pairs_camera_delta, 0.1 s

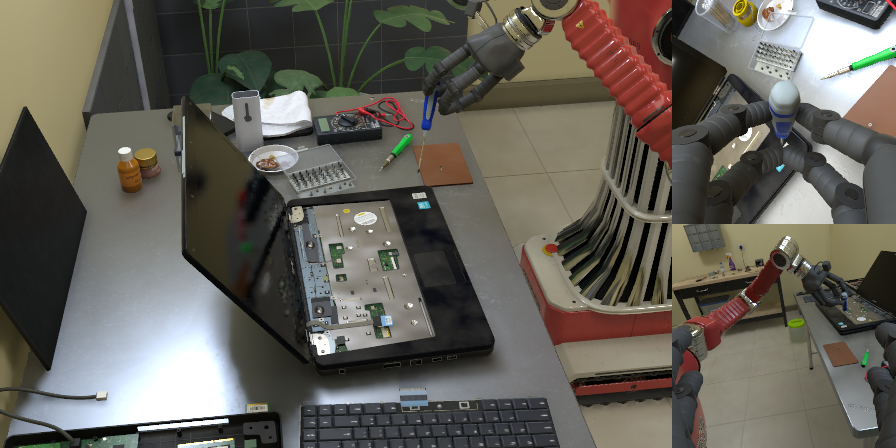R 322 -607 1641, 4 69 -72, -99 14 8, 126, tips 18 -74 147, 18 74 147, -18 74 147, -18 -74 147. L 166 -197 1348, -67 56 49, 59 0 81, 12, tips 18 14 146, 18 -15 146, -18 -5 145, -18 4 145. Camera 1582, -3 -80 -60

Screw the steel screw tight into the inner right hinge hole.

R: position x=+0 y=+1 z=+0 | L: position x=+20 y=-13 z=+25 rotation rx=+17.7 ry=-11.8 rz=-11.7 grip=-12 thumb thumb_x=+0 thumb_y=-33 thumb_z=-20 index index_x=+0 index_y=+46 index_z=-34 middle middle_x=+0 middle_y=+42 middle_z=-36 ring ring_x=+0 ring_y=-42 ring_z=-36
